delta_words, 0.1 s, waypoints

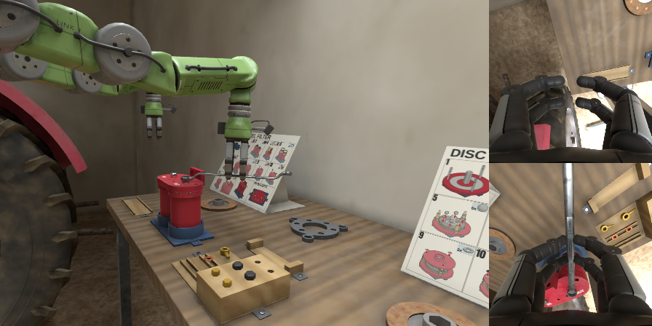R -20 136 754, -4 100 0, -2 0 -100, 6, tips 18 -11 146, 18 11 146, -18 11 145, -18 -11 145. L -366 77 1182, 0 100 -1, 33 0 -94, 15, tips 19 15 131, 18 -16 131, -18 -15 131, -18 16 131. Base. Camera 1109, 0 14 99, 100 -2 0

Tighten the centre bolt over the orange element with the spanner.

R left 1 up 8 tipright 4 close 6t500527484i500461472m500463476r500537475 L left 1 open 1t500500500i500500500m500501500r500499500 B500500500
